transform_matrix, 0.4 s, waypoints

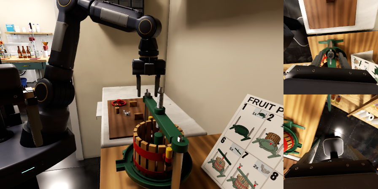R 445 26 279, 0 0 -100, 0 -100 0, 110. L 322 451 247, 0 0 -100, 62 79 0, 52. Base. Camera 731 68 436, -71 62 -33, 65 76 1
right matrix: 1.000 0.000 -0.002 0.445 0.000 -1.000 -0.002 0.026 -0.002 0.002 -1.000 0.279; gripper: 0.110
left matrix: -0.788 0.616 0.001 0.322 0.616 0.788 -0.003 0.451 -0.003 -0.001 -1.000 0.247; gripper: 0.052
base: 0.000 0.000 0.000

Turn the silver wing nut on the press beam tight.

right matrix: 1.000 0.000 -0.002 0.445 0.000 -1.000 -0.002 0.027 -0.002 0.002 -1.000 0.279
left matrix: -0.785 0.619 0.003 0.323 0.619 0.785 0.004 0.451 0.000 0.005 -1.000 0.247; gripper: 0.001
